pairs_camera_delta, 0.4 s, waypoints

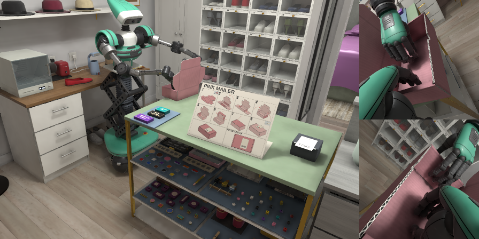R -16 -190 2045, 10 92 37, 64 -35 68, 19, tips 13 31 122, 20 63 124, 4 68 125, -13 68 122, -27 70 109. L 74 -270 2162, -2 90 43, 42 -39 82, 68, tips 15 -9 125, 21 -87 126, 4 -98 125, -12 -112 119, -28 -105 102. Base. Camera 1594, 3 -90 -44

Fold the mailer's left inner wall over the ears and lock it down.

R: position x=-4 y=+15 z=+5 rotation rx=-0.1 ry=-0.6 rz=+1.1 grip=+7 thumb thumb_x=+1 thumb_y=-5 thumb_z=+2 index index_x=+1 index_y=+4 index_z=+1 middle middle_x=+0 middle_y=+0 middle_z=-1 little little_x=+0 little_y=+0 little_z=+0 | L: position x=+3 y=+11 z=-4 rotation rx=-0.8 ry=+13.8 rz=+6.9 grip=-31 thumb thumb_x=+2 thumb_y=-27 thumb_z=-4 index index_x=+0 index_y=+17 index_z=-1 middle middle_x=+0 middle_y=+9 middle_z=+0 ring ring_x=+0 ring_y=+4 ring_z=+1 little little_x=+0 little_y=+1 little_z=+1
